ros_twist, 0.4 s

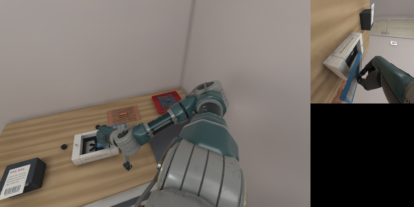R 445 -343 122, 41 -67 -61, 83 55 -4, 0, tips 16 37 124, 16 53 126, 7 45 63, -10 43 56, -22 42 51. Base. Head -64 44. Camera 86 -80 692, 31 -65 -69, -90 -43 0

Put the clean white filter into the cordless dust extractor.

twist: {linear: {x: 0.146, y: 0.101, z: -0.027}, angular: {x: 0.02, y: 0.04, z: 0.11}}
gripper: {position: 0.000}
thumb: {thumb_x: 0.000, thumb_y: 0.000, thumb_z: 0.000}
index: {index_x: 0.000, index_y: 0.000, index_z: 0.000}
middle: {middle_x: 0.000, middle_y: 0.000, middle_z: 0.000}
ring: {ring_x: 0.000, ring_y: 0.000, ring_z: 0.000}
little: {little_x: 0.000, little_y: 0.000, little_z: 0.000}
cmd_vel: {linear: {x: 0.000, y: 0.000}, angular: {z: 0.000}}
head: {pan: 0.00, tilt: 0.00}
